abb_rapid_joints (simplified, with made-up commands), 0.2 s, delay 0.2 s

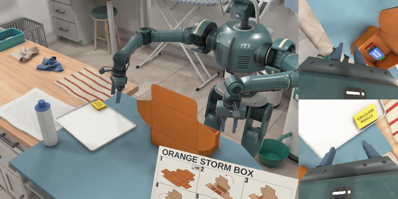R joints 84 64 -82 86 -102 82 -127, 537 -420 93, 22 -8 -97, -50 -86 -4, 83. L joints 110 39 -104 86 -75 89 -109, 517 212 172, 0 -1 -100, 45 -89 1, 32. Torso joints 479. Base. Camera 1574 720 1086, -63 -55 -55, -64 77 -4
T_ROB_R: MoveAbsJ [84.3,63.5,-82.5,86.1,-102.1,82.1,-126.6], v10, fine, tool0;
T_ROB_R: g_MoveTo 83.0;
T_ROB_L: MoveAbsJ [109.5,39.3,-104.2,85.8,-74.7,89.2,-108.8], v10, fine, tool0;
T_ROB_L: g_MoveTo 32.2;
Set_torso [479.0];
Set_base [0.0,0.0,0.0];

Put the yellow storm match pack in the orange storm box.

T_ROB_R: MoveAbsJ [80.5,62.9,-81.8,68.2,-99.7,72.6,-156.9], v400, fine, tool0;
Set_base [-0.1,0.0,0.0];
